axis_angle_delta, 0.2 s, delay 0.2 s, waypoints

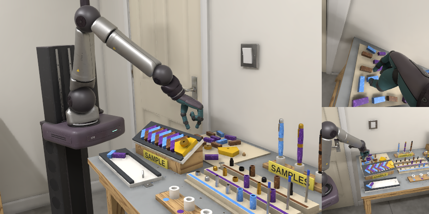R 497 192 928, 0 0 -100, 66 75 0, 10, tips 15 29 125, 15 65 125, 7 43 74, -10 40 66, -21 39 59. Base. Camera 1246 -856 1295, -64 74 -22, 76 65 -4

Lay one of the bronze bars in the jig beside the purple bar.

position: 0.9 2.8 -2.3; rotation: 0.01 0.01 1.00 16.2; gripper: 0.9; thumb: 0.0 0.1 0.0; index: 0.0 -0.1 0.0; middle: 0.0 0.0 0.0; ring: 0.0 0.0 -0.1; little: 0.0 0.0 0.0
base: 0.0 -0.1 0.0
